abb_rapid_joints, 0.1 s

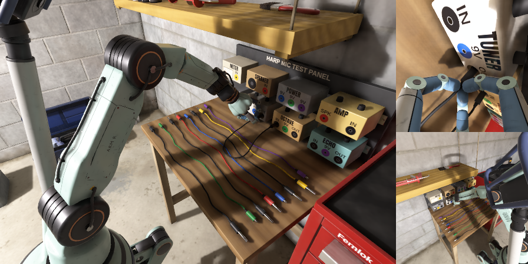R joints -18 21 90 -60 35 120, 673 91 33, 63 -26 -73, 31 -78 54, 5, tips 0 -12 131, 9 5 129, -8 6 131. Torso joints 8. Base. Camera 96 -427 535, 40 70 -60, 84 -53 -6
MoveAbsJ [-17.9,21.0,89.7,-59.5,34.6,120.3], vmax, fine, tool0;
g_MoveTo 5.2;
Set_thumb [0.0,-12.0,131.1];
Set_index [9.0,4.7,129.3];
Set_middle [-7.9,5.7,130.7];
Set_torso [7.8];
Set_base [0.0,0.0,0.0];

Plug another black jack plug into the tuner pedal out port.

MoveAbsJ [-18.1,20.4,90.6,-59.8,34.6,120.8], vmax, fine, tool0;
g_MoveTo 21.8;
Set_thumb [0.0,-20.9,132.5];
Set_index [17.7,10.3,132.8];
Set_middle [-18.1,10.5,132.5];
Set_base [-0.1,0.1,0.0];
